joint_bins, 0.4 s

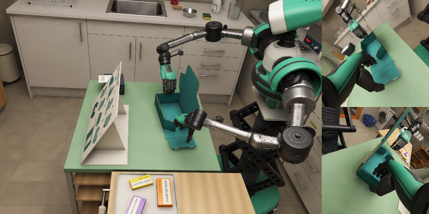R joints 90 32 -96 68 126 -75 -87, 520 -95 890, -1 0 -100, -42 91 1, 32, tips 15 23 124, 21 70 126, 4 71 125, -12 71 122, -27 73 109. L joints 46 74 -51 107 -68 57 120, 437 240 883, 3 -10 -99, -24 96 -11, 75, tips 15 -3 125, 21 -93 126, 4 -92 125, -12 -93 122, -28 -92 108. Torso joints 255. Base. Camera 572 1133 1683, -1 -80 -60, -99 -5 9

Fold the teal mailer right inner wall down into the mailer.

118 123 122 118 129 137 116 86 128 128 128 128 128 128 128 128 128 128 128 128 128 128 128 126 115 117 130 100 119 145 116 128 118 128 128 139 128 128 136 128 128 140 128 128 137 128 128 128 128 128
